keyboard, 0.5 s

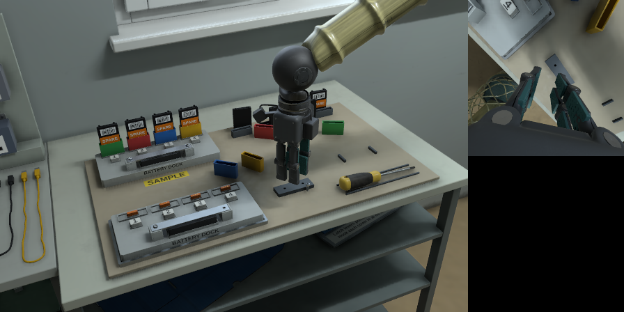R 96 577 844, -1 100 0, 54 0 84, 30. Base. Camera 667, -3 54 84, 100 5 0

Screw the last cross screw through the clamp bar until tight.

> d44 f27 w23 q26
